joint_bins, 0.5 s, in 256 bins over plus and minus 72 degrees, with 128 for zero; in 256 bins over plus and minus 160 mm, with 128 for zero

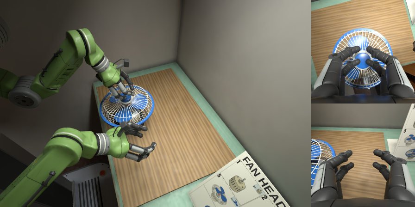R joints -23 -68 63 115 145 68 -89, 437 -110 985, 82 9 -57, 11 -99 0, 50, tips 18 -33 147, 18 33 146, -18 33 147, -18 -33 147. L joints -13 -48 84 96 50 -133 137, 434 108 1014, 43 -12 -89, -28 -96 0, 14, tips 18 15 146, 18 -15 147, -18 -14 146, -18 15 146. Torso joints 704. Base. Camera 375 -378 1505, 22 60 -76, 93 -36 -1

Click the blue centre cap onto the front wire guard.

128 128 128 128 128 128 128 101 128 128 128 128 128 128 128 128 128 128 128 128 128 128 126 129 127 130 127 28 128 128 128 128 128 128 128 127 129 128 130 129 128 128 128 128
